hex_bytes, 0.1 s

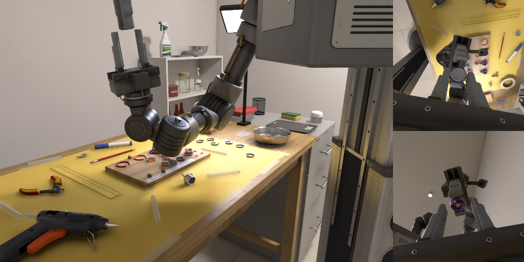R -153 -26 663, -9 -99 -11, -84 13 -52, 43. L -154 -54 661, 9 99 10, -51 -4 86, 29. Base. Camera 357, 0 28 96, 100 0 0

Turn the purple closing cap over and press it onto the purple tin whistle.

7FD7FF8218008008009B4800800800800800800C50800800800
